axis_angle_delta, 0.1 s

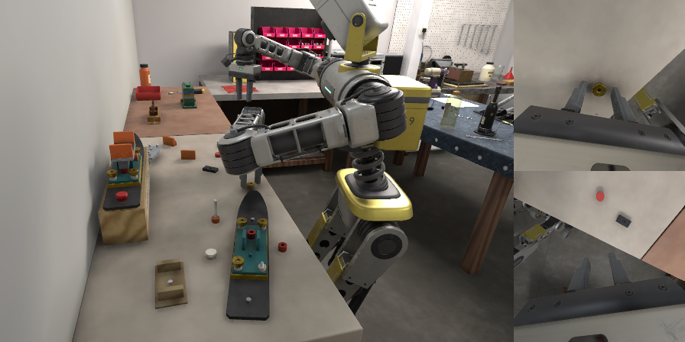R 337 -389 212, 0 0 -100, 81 -59 0, 34. L 306 -68 19, 0 0 -100, -80 -60 0, 44. Base. Camera 319 908 514, -3 -91 -42, -100 1 3

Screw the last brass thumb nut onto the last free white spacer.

right position: 0.0 0.0 0.0
left position: 0.0 0.0 -0.4
base: 0.0 0.0 0.0
